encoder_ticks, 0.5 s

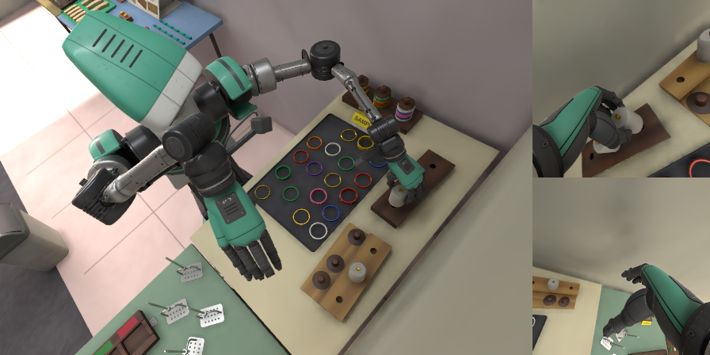R joints 133 6 -76 52 -106 102 -128, 586 -17 472, 0 0 -100, 99 -17 0, 96, tips 15 -12 123, 21 106 124, 4 106 125, -13 107 122, -28 104 102. L joints 92 72 -80 92 71 -59 28, 599 398 122, 0 0 -100, -100 -6 0, 39, tips 15 -21 124, 22 -75 126, 4 -73 125, -12 -67 122, -27 -70 109. Torso joints 203. Base. Camera 799 -31 985, -51 16 -85, 58 79 -20
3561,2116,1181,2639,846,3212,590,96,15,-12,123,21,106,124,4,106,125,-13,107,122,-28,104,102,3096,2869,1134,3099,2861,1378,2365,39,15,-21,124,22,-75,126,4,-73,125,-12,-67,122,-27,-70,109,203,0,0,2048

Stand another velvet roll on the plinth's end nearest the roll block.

3561,2115,1181,2639,846,3212,590,96,15,-12,123,21,106,124,4,106,125,-13,107,122,-28,104,102,3082,2871,1130,3102,2852,1394,2371,24,18,-50,115,21,-54,121,4,-63,123,-12,-67,122,-27,-69,109,203,0,0,2048
